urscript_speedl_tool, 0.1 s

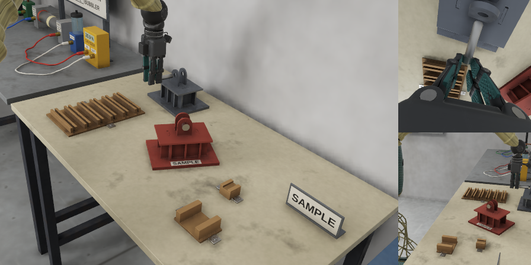R -116 587 1336, 0 100 0, 59 0 -81, 21. Base. Camera 708, 4 51 86, 100 -8 0

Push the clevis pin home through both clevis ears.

speedl(in_tool([0.022, -0.003, -0.003, -0.01, -0.02, 0.03]), a=5)
rq_move(254)
set_base([0.000, 0.000, 0.00])
